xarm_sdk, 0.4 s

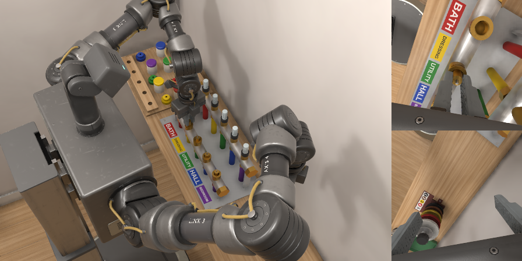R 405 -335 387, 0 0 -100, 76 65 0, 110. L 400 144 132, 0 0 -100, 99 12 0, 14. Base. Camera -54 -722 1422, 28 51 -81, 87 -50 -1
right.set_servo_cartesian([405.3, -335.1, 387.0, -179.8, 0.0, 130.3])
right.set_gripper_position(850)
left.set_servo_cartesian([400.2, 143.5, 132.3, 179.9, 0.1, 96.9])
left.set_gripper_position(107)
base.move(0.0, 0.0, 0.0)

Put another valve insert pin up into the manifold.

left.set_servo_cartesian([400.4, 143.4, 127.0, 179.9, 0.1, 96.9])
left.set_gripper_position(52)
